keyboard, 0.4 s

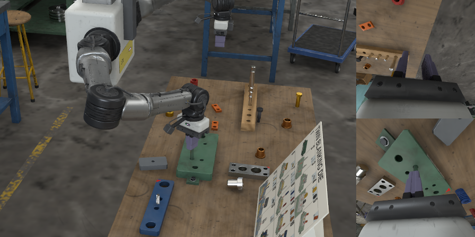R 71 918 1479, 1 100 0, -78 1 63, 0. L 197 796 2096, 0 100 1, 15 -1 99, 34. Base. Camera 1003, 1 49 87, 100 -3 0

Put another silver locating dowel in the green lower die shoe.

R> d20 r19 w28 z28
